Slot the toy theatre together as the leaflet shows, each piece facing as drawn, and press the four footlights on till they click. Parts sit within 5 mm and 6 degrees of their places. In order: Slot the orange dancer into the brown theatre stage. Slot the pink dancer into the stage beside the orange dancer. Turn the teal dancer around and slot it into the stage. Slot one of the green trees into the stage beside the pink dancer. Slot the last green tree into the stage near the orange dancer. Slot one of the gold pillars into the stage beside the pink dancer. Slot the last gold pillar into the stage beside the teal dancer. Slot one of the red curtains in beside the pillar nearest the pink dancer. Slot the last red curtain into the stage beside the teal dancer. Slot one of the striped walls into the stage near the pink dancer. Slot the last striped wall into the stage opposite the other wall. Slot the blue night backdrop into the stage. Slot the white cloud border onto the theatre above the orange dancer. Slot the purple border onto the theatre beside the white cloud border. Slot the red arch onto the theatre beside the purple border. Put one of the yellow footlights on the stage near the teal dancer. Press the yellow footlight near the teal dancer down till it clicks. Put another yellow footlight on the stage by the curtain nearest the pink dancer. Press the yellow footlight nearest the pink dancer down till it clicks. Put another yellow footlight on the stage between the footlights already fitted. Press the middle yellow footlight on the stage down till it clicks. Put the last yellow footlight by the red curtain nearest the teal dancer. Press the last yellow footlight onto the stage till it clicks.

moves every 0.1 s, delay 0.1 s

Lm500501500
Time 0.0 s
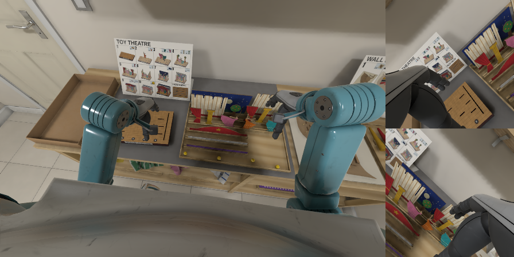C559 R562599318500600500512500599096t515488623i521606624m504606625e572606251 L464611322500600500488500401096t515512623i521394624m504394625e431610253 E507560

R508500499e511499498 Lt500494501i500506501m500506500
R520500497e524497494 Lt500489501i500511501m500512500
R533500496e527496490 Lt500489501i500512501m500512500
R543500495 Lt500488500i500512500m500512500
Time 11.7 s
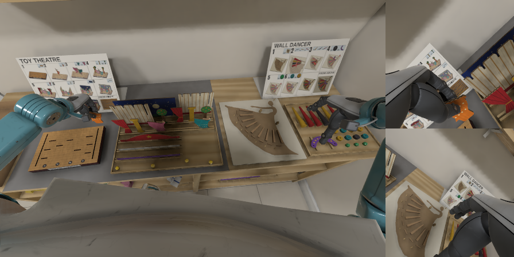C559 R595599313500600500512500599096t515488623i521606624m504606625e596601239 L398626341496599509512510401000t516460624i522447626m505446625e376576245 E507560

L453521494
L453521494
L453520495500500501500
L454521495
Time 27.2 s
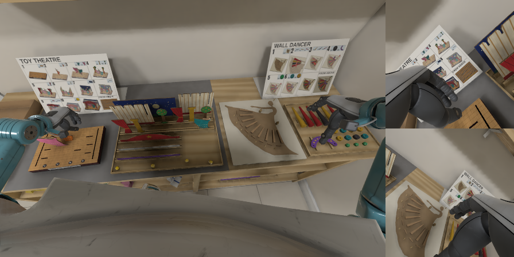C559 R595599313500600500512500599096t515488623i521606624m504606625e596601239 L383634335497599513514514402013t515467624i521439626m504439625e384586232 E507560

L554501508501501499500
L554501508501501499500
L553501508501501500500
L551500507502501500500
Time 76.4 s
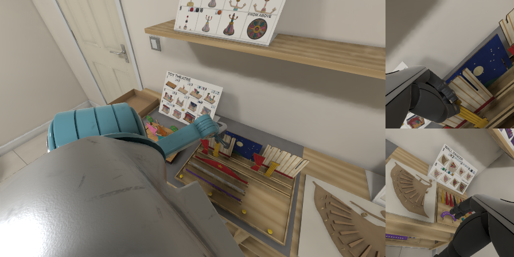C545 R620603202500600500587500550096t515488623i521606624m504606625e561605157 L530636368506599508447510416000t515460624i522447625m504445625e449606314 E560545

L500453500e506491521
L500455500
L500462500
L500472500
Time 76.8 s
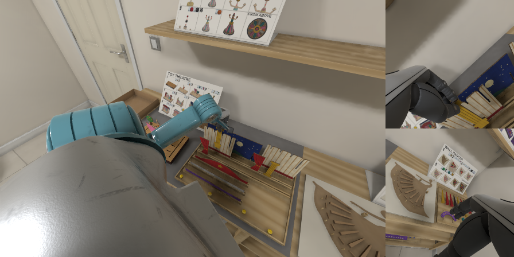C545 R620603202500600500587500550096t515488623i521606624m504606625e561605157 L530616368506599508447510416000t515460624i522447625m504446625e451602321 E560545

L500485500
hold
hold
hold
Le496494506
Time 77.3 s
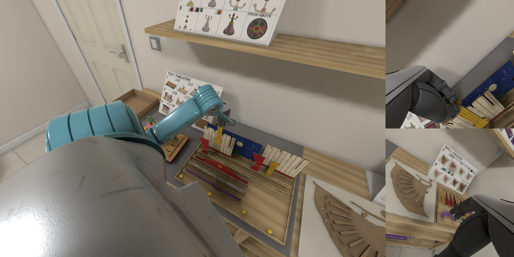C545 R620603202500600500587500550096t515488623i521606624m504606625e561605157 L530611368506600508447510416000t515460624i522447625m504446625e453600325 E560545

Le488485515
L500500500e484478521
Le484475522
Le485473521
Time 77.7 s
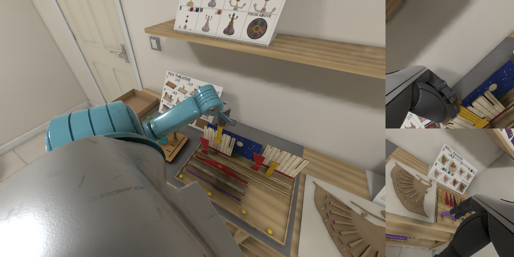C545 R620603202500600500587500550096t515488623i521606624m504606625e561605157 L530610368505600508447510416000t515460624i522447625m504446625e449595330 E560545

Le487471520
Le491477515
hold
hold
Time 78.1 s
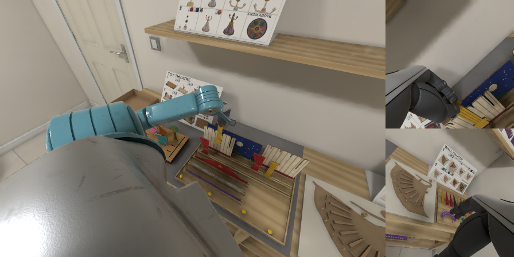C545 R620603202500600500587500550096t515488623i521606624m504606625e561605157 L530611368505600508447510416000t515460624i522447625m504446625e444584338 E560545

hold
L489497505
L477495510
L466495514500499501500
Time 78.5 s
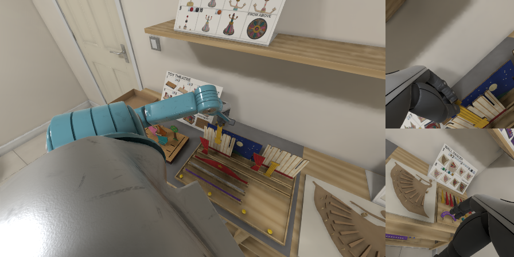C545 R620603202500600500587500550096t515488623i521606624m504606625e561605157 L528610368506600508447510416000t515460624i522447625m504446625e441583338 E560545

L458497517500498501500
L454501519
L453504520500498500500
L452504521
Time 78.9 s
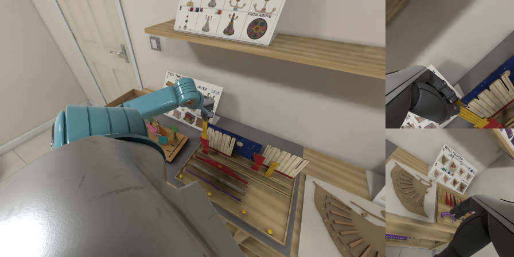C545 R620603202500600500587500550096t515488623i521606624m504606625e561605157 L512609375505600508448509415000t515460624i522447625m504446625e427580331 E560545

L452504520501498501500
L452505520
L453505520
L453504520500498500500t503483494
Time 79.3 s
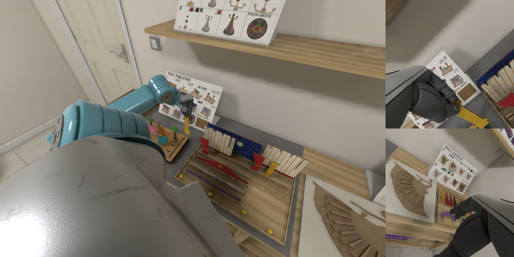C545 R620603202500600500587500550096t515488623i521606624m504606625e561605157 L491611384505600509450510414000t515460624i522447625m504446625e417580319 E560545

L452504520
L452505520501498501500
L453505520e490491491
L453504520500498500500
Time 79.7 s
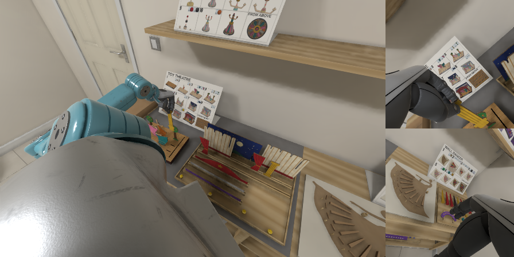C545 R620603202500600500587500550096t515488623i521606624m504606625e561605157 L470613393504600509452510413000t515460624i522447625m504446625e412579312 E560545

L453505520500498500500
L455511519
L457518518501499501500
L460525516501498501500
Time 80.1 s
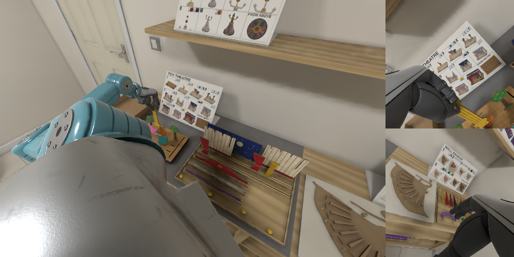C545 R620603202500600500587500550096t515488623i521606624m504606625e561605157 L450616402504600509454510412000t515460624i522447625m504446625e410576310 E560545

L463531515
L466532514
L470531513500499501500
L480526509
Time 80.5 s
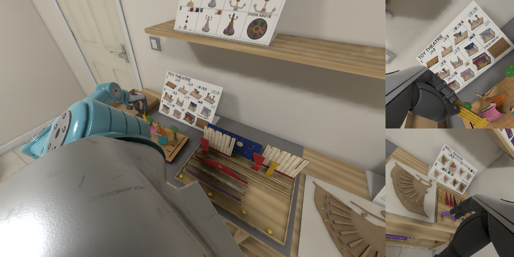C545 R620603202500600500587500550096t515488623i521606624m504606625e561605157 L433628408504599509455510411000t515460624i522447625m504446625e412578313 E560545

L490521503
L497512501
hold
hold
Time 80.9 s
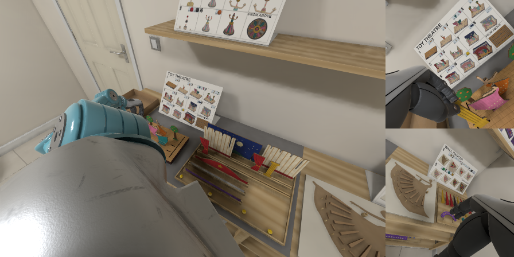C545 R620603202500600500587500550096t515488623i521606624m504606625e561605157 L428637411503599510456510411000t515460624i522447625m504446625e415580316 E560545

hold
L501503504
L502507507
L502508506
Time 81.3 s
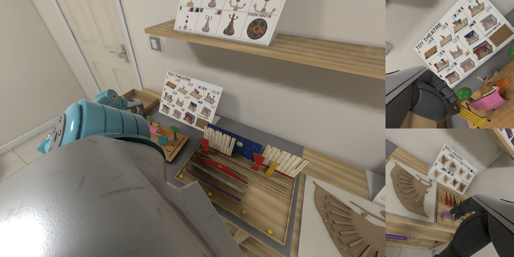C545 R620603202500600500587500550096t515488623i521606624m504606625e561605157 L428638411503600510456510411000t515460624i522447625m504446625e416580316 E560545

L501509503
L501508501
L500508500
L500510500
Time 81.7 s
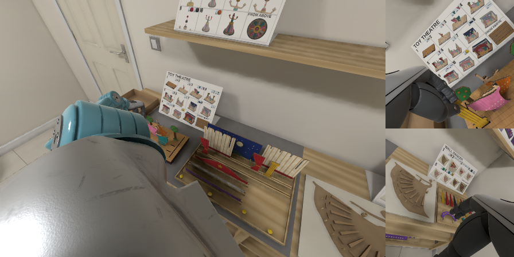C545 R620603202500600500587500550096t515488623i521606624m504606625e561605157 L428642413503600510456510411000t515460624i522447625m504446625e418582319 E560545

L500511500
L500511501499501500500
L501511501
L501507501
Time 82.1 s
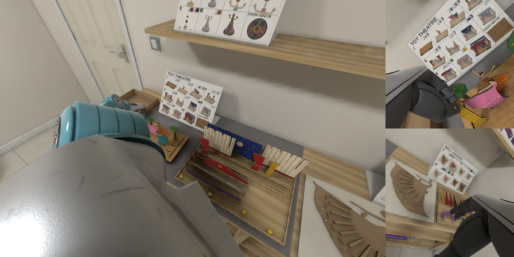C545 R620603202500600500587500550096t515488623i521606624m504606625e561605157 L428646413503600509456509411000t515460624i522447625m504446625e421583320 E560545

hold
hold
L499502500t502487495i498509496m500505497
Lt501496499i499503499m500502499
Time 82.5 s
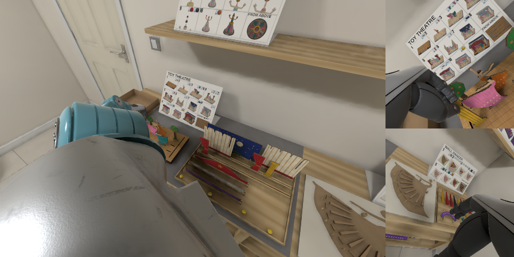C545 R620603202500600500587500550096t515488623i521606624m504606625e561605157 L429648414503600509455509411000t515460624i522447625m504446625e422584321 E560545

Lt500501500i500499500m500499500
L500501500t500501500i501499500m500498500
Lt500502500i501498500m500498500
L500498500t500502500i500498500m500497500
L500486500t500505500i500494500m500495500
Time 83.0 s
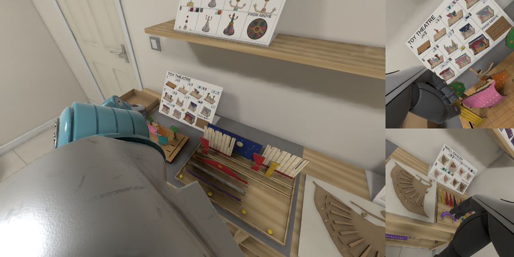C545 R620603202500600500587500550096t515488623i521606624m504606625e561605157 L429648413503600509455509411003t515463625i522445625m504443625e422584321 E560545

L503476499i499495500m500496500
L515476493
L530480487
L541488482501501499500
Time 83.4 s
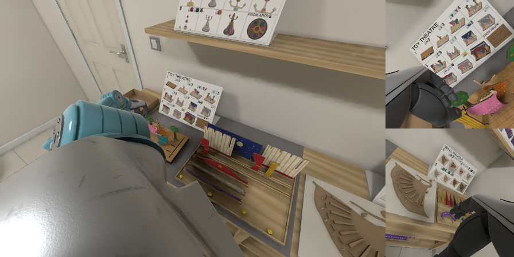C545 R620603202500600500587500550096t515488623i521606624m504606625e561605157 L433639412503600509455509411012t515467625i522440625m504439625e418581318 E560545

L547495480
L550498478500501499500
L551497478500501499500
L550497479501501499500
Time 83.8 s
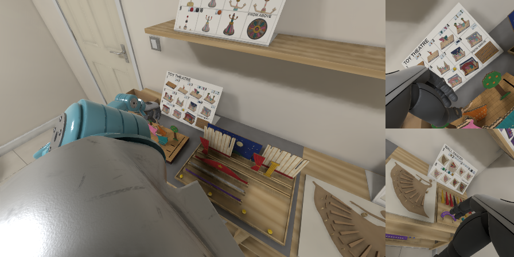C545 R620603202500600500587500550096t515488623i521606624m504606625e561605157 L453636403503599510454510412013t515467625i521439625m504439625e415584311 E560545

L550497479501501499500
L550498478
L550497478500501499500
L550497479501502499500
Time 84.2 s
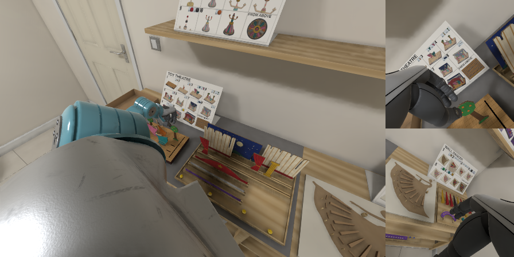C545 R620603202500600500587500550096t515488623i521606624m504606625e561605157 L475635393504599511453512412013t515467625i521439625m504439625e420591307 E560545

L550497479
L550498478500501499500
L550498478500501499500
L550497479501501499500
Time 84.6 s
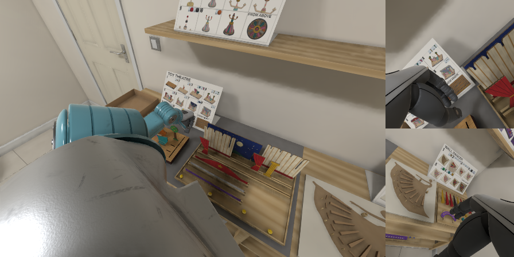C545 R620603202500600500587500550096t515488623i521606624m504606625e561605157 L497634384505599512452513413013t515467625i521439625m504439625e429599307 E560545

L550497479501501499500
L550497478501501499500
L550497478
L550497478501501499500
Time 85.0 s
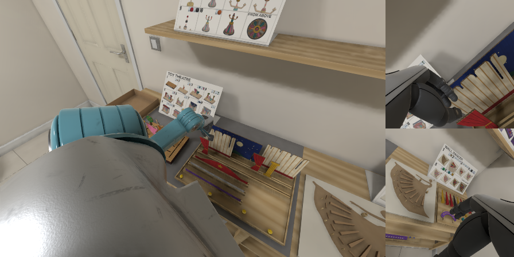C545 R620603202500600500587500550096t515488623i521606624m504606625e561605157 L519633374507599514451515414013t515467625i521439625m504439625e443606307 E560545

L549498479
L549498479500501499500
L550498478500501499500
L550500478501501499500
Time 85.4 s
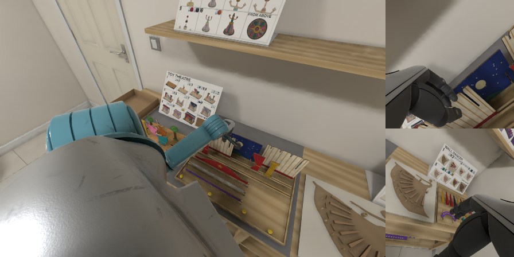C545 R620603202500600500587500550096t515488623i521606624m504606625e561605157 L540632365508599515451516415013t515467625i521439625m504439625e460611306 E560545

L550504479501502499500e537502497
L549507479e531498504
L549509479501501499500e529494509
L549511478e531493509
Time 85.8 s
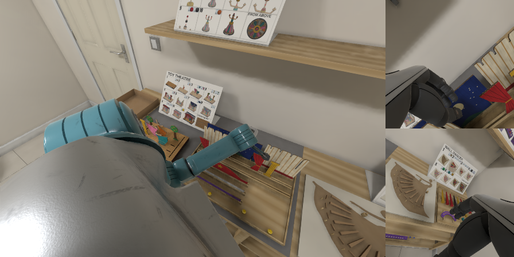C545 R620603202500600500587500550096t515488623i521606624m504606625e561605157 L562633356509598516449518416013t515467625i521439625m504439625e477612306 E560545

L548511478501501499500e532491510
L548510479e533487513
L545509481501501499500e533484514
L536508484e528485510
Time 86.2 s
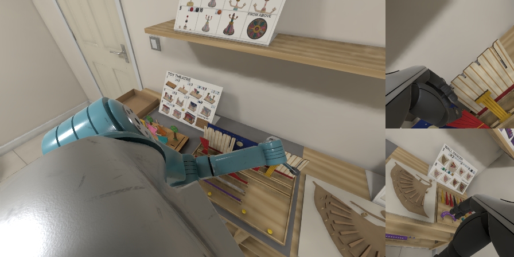C545 R620603202500600500587500550096t515488623i521606624m504606625e561605157 L583638347509598517449520416013t515467625i521439625m504439625e491607310 E560545

L526506488500501499500e521488505
L514502494e511493502
hold
hold
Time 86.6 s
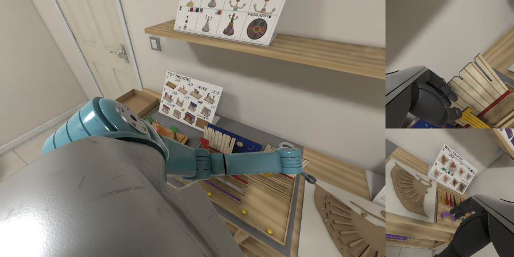C545 R620603202500600500587500550096t515488623i521606624m504606625e561605157 L593640343510598518448521417013t515467625i521439625m504439625e501602313 E560545

L500500500
L500502500
L500509499
L499517498
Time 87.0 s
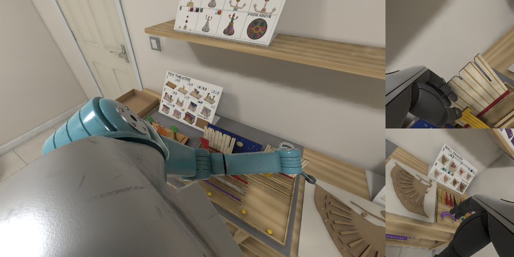C545 R620603202500600500587500550096t515488623i521606624m504606625e561605157 L593641343511598518448521417013t515467625i521439625m504439625e501602313 E560545

L499519498
L500517499t500496500i500503500m500502500
L500510500498500501500t500494500i500505500m500504500
L500503501496500502500t500494500i500506500m500504500
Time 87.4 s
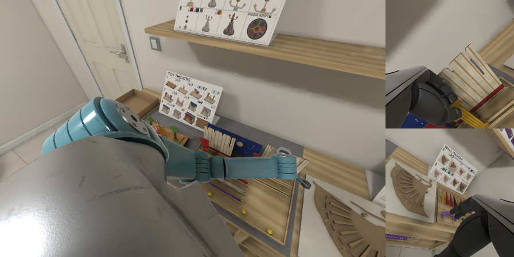C545 R620603202500600500587500550096t515488623i521606624m504606625e561605157 L593648342510598517448520417010t515466625i521441626m504440625e501603311 E560545

L501500501496500502500t500495500i500506500m500504500
L501500501496500503500t500495500i500506500m500505500
L500500501495500503500t500500499i500501499
L500498501496500502500t500498499i499502499m501500500
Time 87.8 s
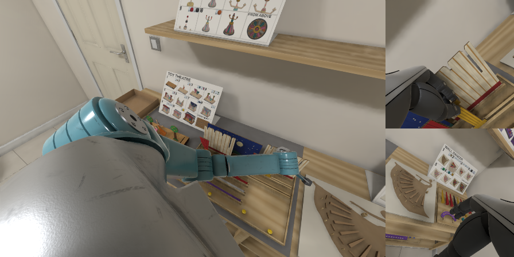C545 R620603202500600500587500550096t515488623i521606624m504606625e561605157 L593649342506599511447513416001t515461625i522446627m504445625e503602312 E560545

L500491501498500501500t501490497i499507498m500501499
L500482500t502482494i499511496m500503498
L500474500t502479492i499515494m500506497e501493514
L500469500e502490518
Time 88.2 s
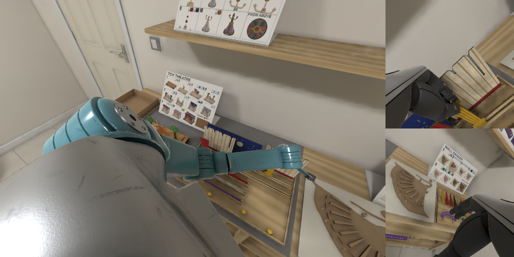C545 R620603202500600500587500550096t515488623i521606624m504606625e561605157 L593643342505600508447510416000t515460625i522447626m504445625e503601313 E560545

L500461501e504490514
L500455500i498513495
L501452500
L501454500
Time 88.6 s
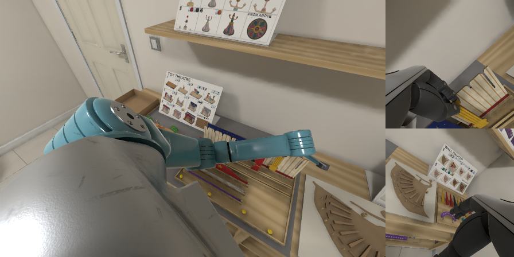C545 R620603202500600500587500550096t515488623i521606624m504606625e561605157 L593626342506600508447510416000t515460624i523447626m504445625e505597319 E560545

L500462500
L500472500
L500485500
hold
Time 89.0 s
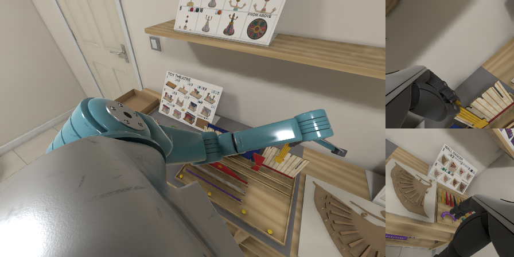C545 R620603202500600500587500550096t515488623i521606624m504606625e561605157 L593611342505600508447510416000t515460624i523447626m504445625e509593321 E560545

hold
hold
L489497505
L476495510500499500500
L463496515500498500500e471507516
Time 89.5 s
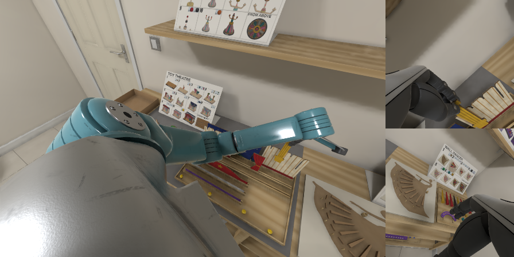C545 R620603202500600500587500550096t515488623i521606624m504606625e561605157 L591610343505600508447510416000t515460624i523447626m504445625e508593322 E560545

L455497518500498501500
L451499520500498501500
L450500520500498500500t503481493i497513494m501507497
L449500519500498500500
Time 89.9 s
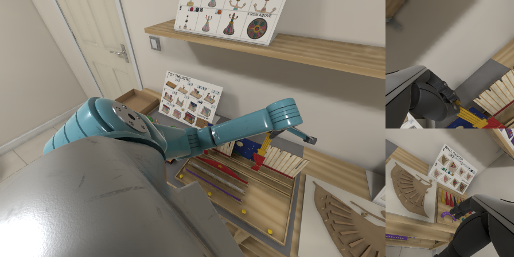C545 R620603202500600500587500550096t515488623i521606624m504606625e561605157 L573608350505600509449510414000t515460624i523447626m504445625e493596329 E560545

L450500519500498501500
L450501520500498501500
L450501520500498501500
L450500520500498501500e448490505
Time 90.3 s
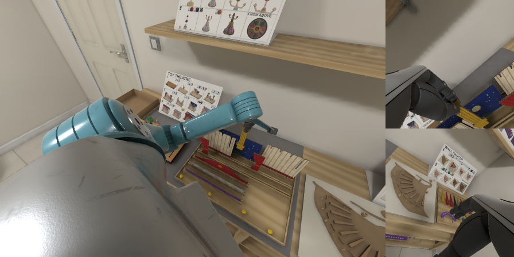C545 R620603202500600500587500550096t515488623i521606624m504606625e561605157 L551609359505599509452510413000t515460625i522447626m505445625e471597333 E560545

L450500520500498500500e448487502
L451500520500498500500
L451502519500498501500
L451507519500497501500
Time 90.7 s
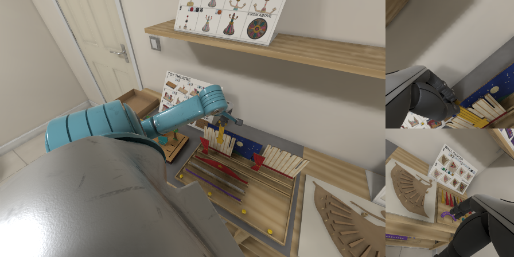C545 R620603202500600500587500550096t515488623i521606624m504606625e561605157 L529609367505599509454510412000t515460625i522447626m505445625e449592333 E560545

L452513519
L454519519501498500500
L455523518501498500500t504481492m500507496
L455525517500498501500
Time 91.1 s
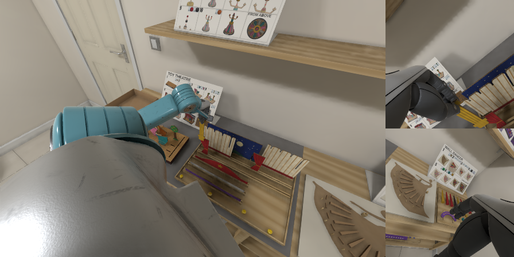C545 R620603202500600500587500550096t515488623i521606624m504606625e561605157 L509614376504599509457510410000t515460625i522447626m505445625e431590323 E560545

L455525517500498501500
L456525518501498500500
L456525517501498500500
L457524517
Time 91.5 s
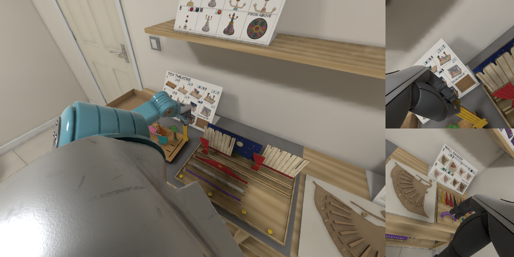C545 R620603202500600500587500550096t515488623i521606624m504606625e561605157 L489624383504599510459510409000t515460624i522447626m505445625e420589312 E560545

L460523516500498500500
L473522510
L487520505
L496512501
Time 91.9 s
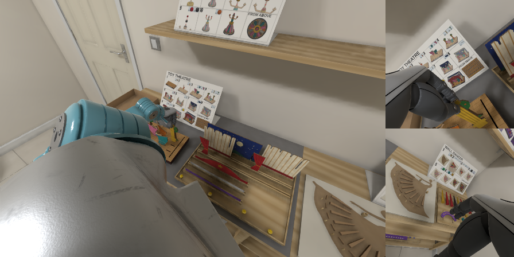C545 R620603202500600500587500550096t515488623i521606624m504606625e561605157 L473634390504599510461511408000t515460624i522447626m505445625e416587306 E560545

L499504500
hold
hold
L500506498e499499499
